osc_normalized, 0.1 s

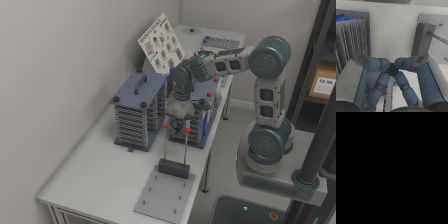R 417 91 160, 8 -3 -100, 66 75 3, 19, tips 0 -19 156, 19 0 157, 0 19 157, -19 0 157. Base. Camera 166 965 951, 25 -75 -62, -95 -32 1

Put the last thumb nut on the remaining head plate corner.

[0.093, 0.013, 0.141, -0.018, -0.027, 0.024, 0.95, 0.000, 0.000, 0.000, 0.000, 0.000, 0.000, 0.000, 0.000, 0.000, 0.000, 0.000, 0.000, 0.000, 0.000, 0.000]
